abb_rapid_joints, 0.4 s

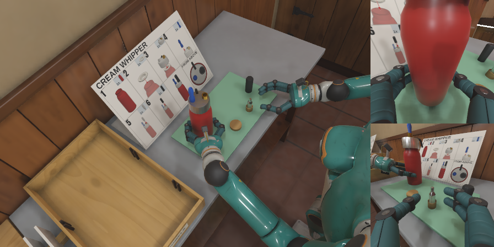R joints 3 50 -27 121 -33 -6 155, 432 -165 75, 80 58 -14, 59 -80 8, 45, tips 0 -32 145, 12 31 146, -12 31 147. L joints 21 -3 -1 103 -141 52 -132, 551 38 66, 72 -61 -33, -65 -76 0, 69, tips 0 43 145, 12 -43 146, -12 -44 146. Torso joints 466. Base. Camera 187 417 892, 42 -35 -84, -77 -63 -12
T_ROB_R: MoveAbsJ [2.6,49.9,-27.2,120.7,-32.7,-5.7,155.3], vmax, fine, tool0;
T_ROB_R: g_MoveTo 45.3;
T_ROB_R: Set_thumb [0.0,-31.9,145.4];
T_ROB_R: Set_index [11.5,30.5,146.4];
T_ROB_R: Set_middle [-11.5,30.6,146.8];
T_ROB_L: MoveAbsJ [21.0,-3.4,-0.7,103.0,-141.2,52.4,-132.0], vmax, fine, tool0;
T_ROB_L: g_MoveTo 68.8;
T_ROB_L: Set_thumb [0.0,42.6,145.2];
T_ROB_L: Set_index [11.5,-42.8,146.4];
T_ROB_L: Set_middle [-11.5,-43.8,146.2];
Set_torso [466.3];
Set_base [0.0,0.0,0.0];

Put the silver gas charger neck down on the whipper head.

T_ROB_R: MoveAbsJ [2.2,48.5,-26.9,119.4,-33.1,-4.7,154.7], vmax, fine, tool0;
T_ROB_R: g_MoveTo 45.7;
T_ROB_R: Set_thumb [0.0,-32.8,145.2];
T_ROB_R: Set_index [11.5,30.8,146.5];
T_ROB_R: Set_middle [-11.5,30.7,146.7];
T_ROB_L: MoveAbsJ [20.9,-3.4,-0.7,103.0,-141.3,52.4,-132.0], vmax, fine, tool0;
T_ROB_L: g_MoveTo 54.0;
T_ROB_L: Set_thumb [0.0,11.1,137.6];
T_ROB_L: Set_index [11.5,-17.1,141.7];
T_ROB_L: Set_middle [-11.5,-17.9,141.5];
Set_base [0.0,-0.1,0.0];
